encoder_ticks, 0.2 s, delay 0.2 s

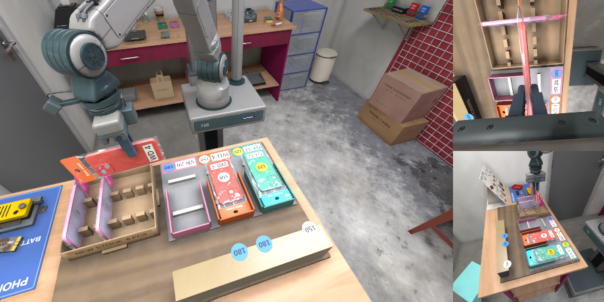R joints 31 24 -5 86 6 72 50, 496 -291 228, 2 7 -100, -100 -3 -2, 10. Torso joints 516. Base. Camera 899 -163 595, -67 18 -73, 26 96 -1
2405,2317,1986,3022,2119,2871,2613,10,516,0,0,2048

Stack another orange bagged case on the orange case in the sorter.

2463,2267,2131,3134,2154,2843,2181,7,516,0,0,2048
